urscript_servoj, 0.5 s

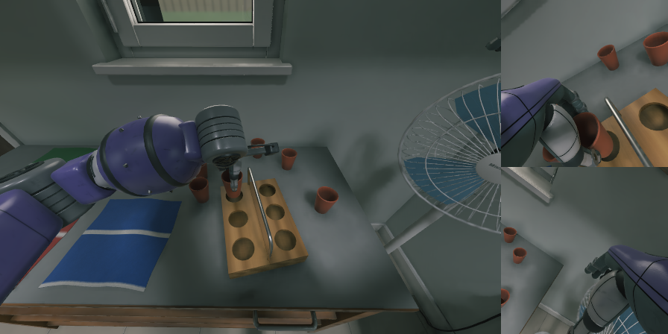R joints 37 120 24 98 114 -77 19, 444 -376 1222, 0 0 -100, 100 0 0, 96, tips 15 -12 123, 21 106 124, 4 106 125, -13 107 122. L joints 102 29 -71 118 41 -107 86, 509 49 921, 0 0 -100, -98 -20 0, 47, tips 15 -13 124, 23 -75 125, 6 -76 125, -10 -43 56. Torso joints 363. Base. Head 0 42. Camera 189 0 1249, 74 0 -67, 0 -100 0
servoj([0.6528, 2.0927, 0.4130, 1.7047, 1.9959, -1.3441, 0.3281]) # right
rq_move(0) # right
set_thumb([0.015, -0.012, 0.123]) # right
set_index([0.021, 0.106, 0.124]) # right
set_middle([0.004, 0.106, 0.125]) # right
set_ring([-0.013, 0.107, 0.122]) # right
servoj([1.7844, 0.4994, -1.2377, 2.0623, 0.7159, -1.8665, 1.4941]) # left
rq_move(130) # left
set_thumb([0.015, -0.013, 0.124]) # left
set_index([0.023, -0.075, 0.125]) # left
set_middle([0.006, -0.076, 0.125]) # left
set_ring([-0.010, -0.043, 0.056]) # left
set_torso([0.363])
set_base([0.000, 0.000, 0.0000])
set_head([0.0012, 0.7340])

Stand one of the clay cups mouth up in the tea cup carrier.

servoj([0.6537, 2.0923, 0.4129, 1.7050, 1.9956, -1.3446, 0.3282]) # right
servoj([1.7439, 0.5049, -1.2636, 2.0502, 0.6679, -1.8271, 1.4949]) # left
rq_move(170) # left
set_thumb([0.015, -0.028, 0.122]) # left
set_index([0.023, -0.067, 0.124]) # left
set_middle([0.006, -0.068, 0.123]) # left
set_base([0.000, 0.000, -0.0001])
